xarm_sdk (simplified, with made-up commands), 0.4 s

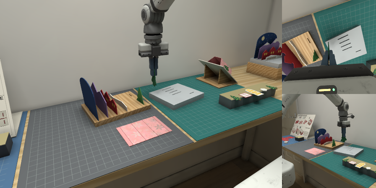R 683 -5 117, 0 1 -100, -26 -96 -1, 2. Camera 39 400 357, 81 -43 -40, -49 -87 -5
arm.set_servo_cartesian([683.3, -5.3, 116.7, -179.6, 0.0, -15.2])
arm.set_gripper_position(17)

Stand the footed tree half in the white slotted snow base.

arm.set_servo_cartesian([623.3, -102.5, 115.9, -179.8, 0.3, -59.9])
arm.set_gripper_position(0)
